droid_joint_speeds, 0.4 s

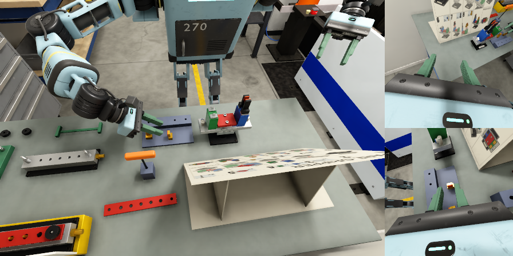R joints 97 61 -83 95 -53 59 -68, 509 -222 72, 3 75 -66, 100 -5 -1, 28. L joints 68 109 -40 137 -75 34 -2, 409 338 227, 64 -43 -63, -56 -83 -1, 60. Torso joints 440. Base. Camera 858 -165 566, -56 9 -82, 12 99 2

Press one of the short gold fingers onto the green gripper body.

[-0.12, -0.12, -0.04, -0.01, -0.09, -0.19, 0.01, 0.75, 0.00, 0.00, 0.00, 0.00, 0.00, 0.00, 0.00, 0.45, 0.000, 0.000, 0.000, 0.000]
